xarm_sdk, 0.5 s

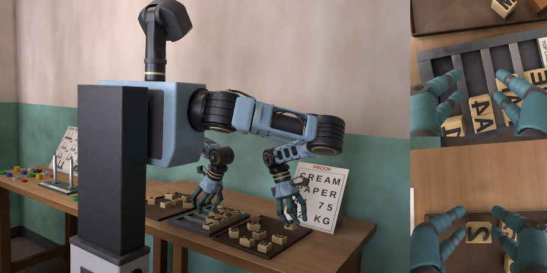R 408 -319 72, -2 -41 -91, -100 7 -1, 35, tips 19 -26 131, 19 26 131, -19 27 131, -19 -28 132. L 340 13 62, 10 38 -92, 98 -21 2, 47, tips 19 32 131, 19 -31 131, -19 -32 131, -19 31 131. Base. Camera -718 -772 484, 79 60 -12, 60 -80 4
right.set_servo_cartesian([407.6, -318.7, 72.2, -179.7, -24.1, -93.9])
right.set_gripper_position(267)
right.move_thumb(18.6, -25.7, 131.3)
right.move_index(18.6, 25.6, 131.0)
right.move_middle(-18.6, 26.8, 131.1)
right.move_ring(-18.6, -27.5, 131.6)
left.set_servo_cartesian([340.2, 13.2, 62.0, 178.7, -23.1, 78.3])
left.set_gripper_position(355)
left.move_thumb(18.6, 31.6, 131.0)
left.move_index(18.6, -31.3, 130.8)
left.move_middle(-18.6, -31.5, 130.8)
left.move_ring(-18.6, 31.2, 131.1)
base.move(0.0, 0.0, 0.0)

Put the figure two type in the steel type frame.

right.set_servo_cartesian([382.2, -232.6, 80.2, -182.1, -24.2, -40.8])
right.set_gripper_position(265)
right.move_thumb(18.6, -25.7, 131.7)
right.move_index(18.6, 26.1, 131.8)
right.move_middle(-18.6, 23.9, 131.2)
right.move_ring(-18.6, -24.5, 130.6)
left.set_servo_cartesian([355.9, 105.4, 68.2, 179.0, -23.8, 38.7])
left.set_gripper_position(361)
left.move_thumb(18.6, 32.0, 131.0)
left.move_index(18.6, -32.0, 130.9)
left.move_middle(-18.6, -31.9, 130.9)
left.move_ring(-18.6, 31.2, 131.2)
base.move(-0.2, 0.1, 0.0)
